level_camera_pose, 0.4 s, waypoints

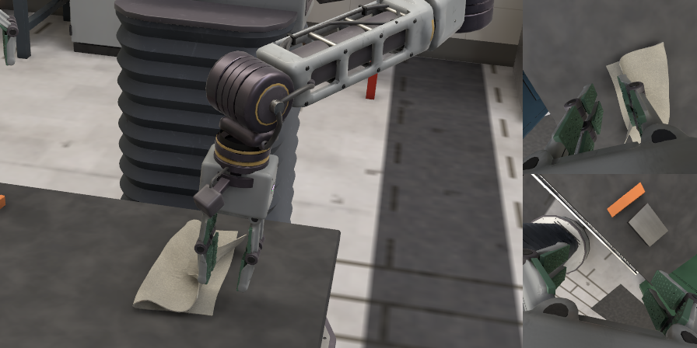R -396 463 1165, 0 100 0, -95 0 -31, 112. L -7 598 886, -7 100 1, -98 -7 17, 35. Camera 650, 3 47 88, 100 -6 0
R401616541500600500405500469112 L498649471493600501402493517035

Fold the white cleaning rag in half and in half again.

R401616542500600500405500469112 L500641492500600500404500529048
